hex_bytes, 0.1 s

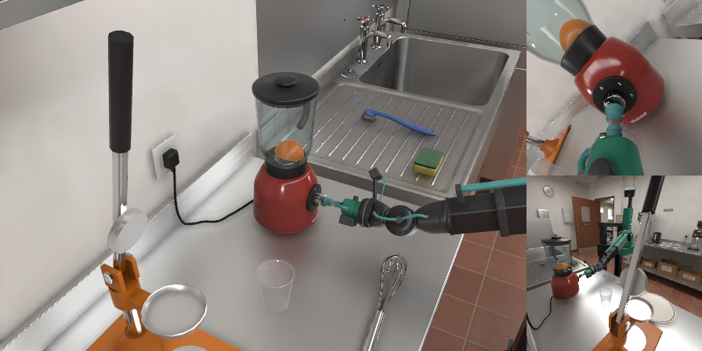R 125 750 945, -87 6 50, 45 52 72, 40. Camera 836, -2 58 81, 100 3 0

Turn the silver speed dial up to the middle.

8058008037FE7FF8DC000
